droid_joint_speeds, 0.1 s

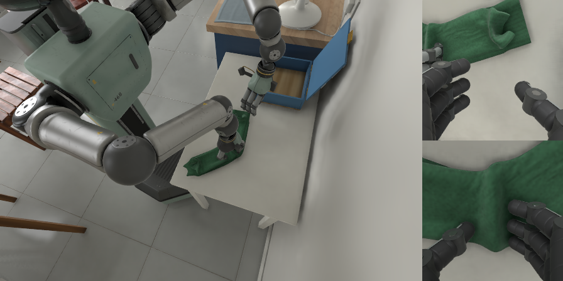R joints 104 3 -116 93 -61 12 107, 495 40 22, 2 4 -100, 28 96 5, 35, tips 0 -29 145, 23 25 146, 0 24 147, -23 25 146. L joints 121 47 -123 107 -63 27 49, 512 220 126, -5 -26 -96, 18 95 -26, 49, tips 0 34 145, 23 -33 147, 0 -33 147, -23 -33 147. Torso joints 638. Base. Camera 665 -262 829, -29 34 -89, 87 49 -10

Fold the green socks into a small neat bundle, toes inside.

[0.00, 0.03, 0.00, 0.03, 0.00, -0.01, 0.00, 0.80, 0.000, 0.000, 0.000, 0.000, -0.013, 0.000, 0.000, -0.015, -0.010, 0.000, -0.013, 0.000, 0.00, 0.00, 0.00, 0.00, 0.00, 0.00, 0.00, 0.61, 0.000, 0.000, 0.000, 0.000, 0.000, 0.000, 0.000, 0.000, 0.000, 0.000, 0.000, 0.000, 0.000, 0.000, 0.000, 0.00]
